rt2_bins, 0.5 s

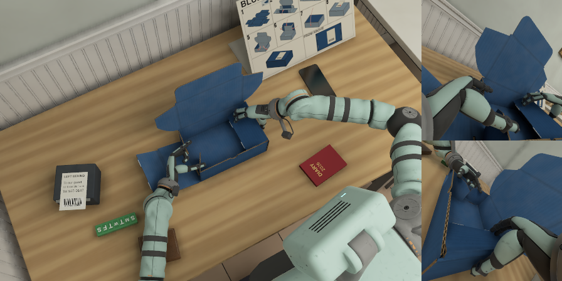R 580 -107 61, 12 17 -98, 68 71 20, 73, tips 13 -3 105, 18 82 105, 3 83 105. L 564 93 71, 4 -98 -17, -100 -3 -4, 52, tips 24 6 104, 16 -81 107, 5 -36 61. Base. Camera 80 271 1323, 37 -18 -91, -47 -88 -2

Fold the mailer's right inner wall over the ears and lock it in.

0 135 130 115 94 141 198 53 128 134 128 127 125 128 128 129 128 128 128 128 128 128 128 89 128 128 128 128 128 128 128 128 128 128 128 128
